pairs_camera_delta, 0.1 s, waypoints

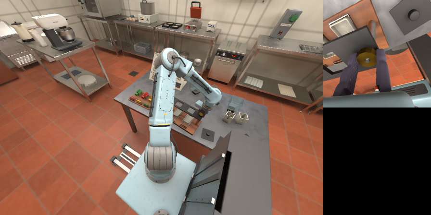R 295 56 766, 0 65 76, 65 57 -49, 29. Base. Camera 778, 0 -65 -76

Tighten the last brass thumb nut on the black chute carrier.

position x=+0 y=+0 z=+0 rotation rx=+0.0 ry=+0.3 rz=+0.4 grip=+12 | base forward=+1 left=+0 turn_left=+0.0
